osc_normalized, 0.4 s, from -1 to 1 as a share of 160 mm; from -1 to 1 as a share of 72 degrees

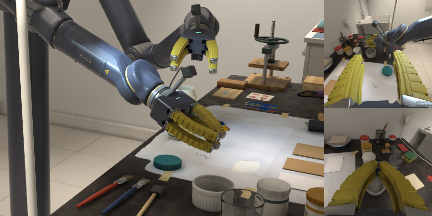R 982 -90 140, 92 15 -36, 16 -99 0, 0. L 750 65 246, 61 -73 -30, -77 -64 0, 77. Camera 1652 -874 515, -70 65 -29, 67 74 5

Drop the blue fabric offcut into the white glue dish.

[0.000, 0.000, 0.000, 0.000, 0.000, 0.000, 0.55, 0.000, 0.000, 0.000, 0.000, 0.000, 0.000, -0.40]
